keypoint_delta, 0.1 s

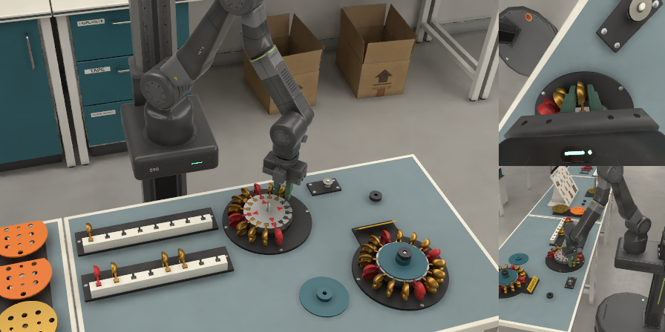R 134 1291 1384, 0 100 1, 89 0 -46, 21. Base. Camera 1313, 2 65 76, 100 -3 0

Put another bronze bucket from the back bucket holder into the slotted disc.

R500493500493500504507500496
